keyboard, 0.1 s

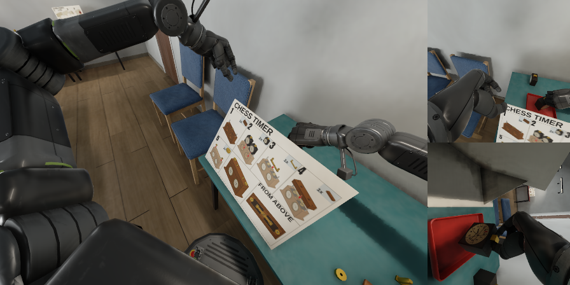R 300 432 358, 18 84 51, -94 -1 34, 4, tips 18 32 123, 17 58 125, 7 45 63, -10 43 56, -22 42 51. L 53 203 456, 50 84 -21, -39 0 -92, 16, tips 15 -25 124, 15 -69 126, 7 -43 74, -10 -40 66, -22 -39 59. Base. Camera 1346, -2 76 65, 100 3 0

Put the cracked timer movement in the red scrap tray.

R> f10 x4
